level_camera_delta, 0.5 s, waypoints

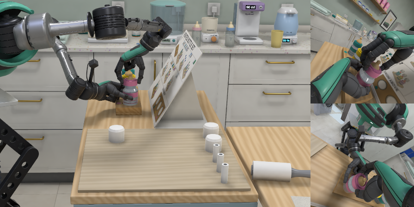R -78 521 1822, -1 100 3, -100 -1 5, 44, tips 15 17 124, 25 77 125, 6 76 125, -11 43 56, -22 42 51. L -83 577 1819, 93 36 9, 9 1 -100, 50, tips 15 -15 125, 24 -80 125, 6 -80 125, -10 -42 56, -22 -42 51. Base. Camera 642, 1 32 95, 100 -2 0

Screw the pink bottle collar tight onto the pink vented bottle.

R500504500500515500485t503525494i498487498m500487496r501499500l501500500 L500500500499500500485t501479496i498512498m500511498r500501501l500500500 B500500500
